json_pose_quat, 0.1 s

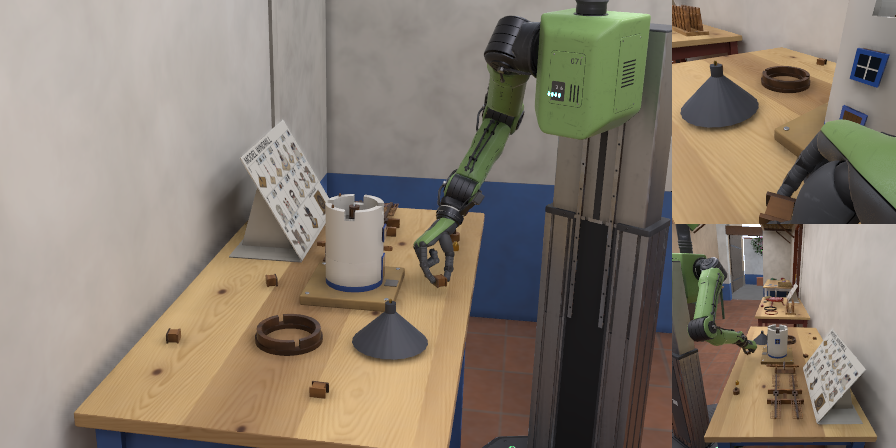R 239 -220 845, 23 44 -87, 88 -47 0, 10, tips 15 29 124, 16 64 125, 7 45 63, -10 42 56. Base. Camera 1763 893 1643, -69 -65 -34, -68 73 0
{"arm": {"position": [0.239, -0.220, 0.845], "rotation": [0.131, -0.828, -0.500, -0.219], "gripper": 0.010, "thumb": [0.015, 0.029, 0.124], "index": [0.016, 0.064, 0.125], "middle": [0.007, 0.045, 0.063], "ring": [-0.010, 0.042, 0.056]}, "base": [0.000, 0.000, 0.000]}

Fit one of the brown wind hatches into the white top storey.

{"arm": {"position": [0.256, -0.215, 0.859], "rotation": [0.132, -0.816, -0.503, -0.252], "gripper": 0.000, "thumb": [0.016, 0.040, 0.121], "index": [0.017, 0.054, 0.122]}}
